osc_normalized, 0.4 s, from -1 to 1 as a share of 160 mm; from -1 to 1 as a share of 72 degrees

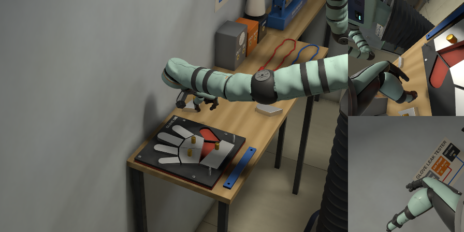R 480 -73 482, 59 79 17, 81 -59 -5, 81, tips 13 -10 103, 18 89 104, 3 89 105. L 554 228 84, 19 -25 -95, 78 62 0, 17, tips 13 -17 104, 13 -58 105, 6 -36 62. Base. Camera -44 1471 1096, 40 -69 -60, -87 -49 -2

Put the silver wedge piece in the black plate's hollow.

[-0.002, -0.001, 0.001, 0.000, 0.000, 0.000, -1.00, 0.000, 0.000, 0.000, 0.000, 0.000, 0.000, 0.000, 0.000, 0.000, 0.369, -0.431, -0.006, -0.039, -0.052, 0.384, 0.59, 0.002, -0.017, 0.002, 0.004, 0.001, -0.004, 0.000, 0.001, 0.008, 0.000, 0.000, 0.000]
